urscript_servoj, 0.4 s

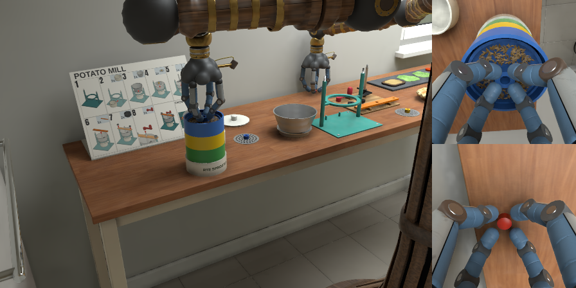R joints 59 73 -95 63 77 -78 -110, 741 -579 22, -1 0 -100, -45 89 1, 29, tips 0 -24 179, 25 0 179, 0 25 179, -25 0 179. L joints 64 91 -100 122 85 -81 82, 566 299 189, 0 0 -100, -92 -39 0, 20, tips 0 20 178, 18 1 179, -1 -19 179, -21 0 179. Torso joints 441. Base. Camera -348 1081 642, 67 -61 -42, -69 -73 -4
servoj([1.0323, 1.2674, -1.6653, 1.1064, 1.3391, -1.3556, -1.9226]) # right
rq_move(217) # right
set_thumb([0.000, -0.024, 0.179]) # right
set_index([0.025, 0.000, 0.179]) # right
set_middle([0.000, 0.025, 0.179]) # right
set_ring([-0.025, 0.000, 0.179]) # right
servoj([1.1160, 1.5861, -1.7501, 2.1345, 1.4831, -1.4124, 1.4260]) # left
rq_move(229) # left
set_thumb([0.000, 0.020, 0.178]) # left
set_index([0.018, 0.001, 0.179]) # left
set_middle([-0.001, -0.019, 0.179]) # left
set_ring([-0.021, 0.000, 0.179]) # left
set_torso([0.441])
set_base([0.000, 0.000, 0.0000])

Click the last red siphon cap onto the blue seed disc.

servoj([1.0346, 1.2677, -1.6645, 1.1125, 1.3363, -1.3563, -1.9186]) # right
rq_move(251) # right
set_thumb([0.000, -0.016, 0.179]) # right
set_index([0.016, 0.000, 0.179]) # right
set_middle([0.000, 0.016, 0.179]) # right
set_ring([-0.015, 0.000, 0.179]) # right
servoj([1.1114, 1.5793, -1.7835, 2.1295, 1.4589, -1.3866, 1.4298]) # left
rq_move(248) # left
set_thumb([-0.001, 0.009, 0.172]) # left
set_index([0.001, 0.001, 0.169]) # left
set_middle([-0.001, -0.003, 0.171]) # left
set_ring([-0.001, -0.001, 0.168]) # left
set_torso([0.436])
set_base([0.000, 0.000, -0.0003])
